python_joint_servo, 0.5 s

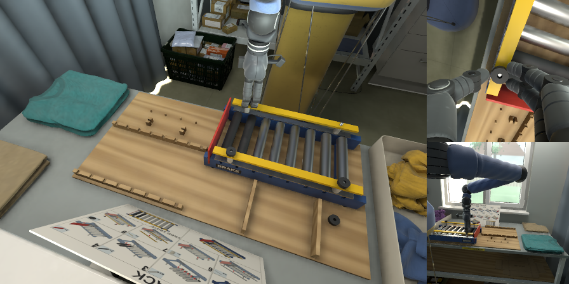R joints 93 49 -115 131 -72 -13 160, 526 -243 137, 0 0 -100, 99 17 0, 27, tips 0 -26 177, 15 23 177, -15 25 179. Torso joints 827. Base. Camera 1105 -225 653, -57 -14 -81, -24 97 0
arm.servo_j([1.619, 0.857, -2.000, 2.289, -1.251, -0.234, 2.787])
arm.gripper.move(0.027)
arm.move_thumb(0.000, -0.026, 0.177)
arm.move_index(0.015, 0.023, 0.177)
arm.move_middle(-0.015, 0.025, 0.179)
torso.move(0.827)
base.move(0.000, 0.000, 0.000)

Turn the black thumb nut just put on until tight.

arm.servo_j([1.637, 0.857, -2.015, 2.288, -1.242, -0.225, 2.153])
arm.gripper.move(0.030)
arm.move_index(0.015, 0.025, 0.178)
arm.move_middle(-0.015, 0.026, 0.179)
torso.move(0.824)
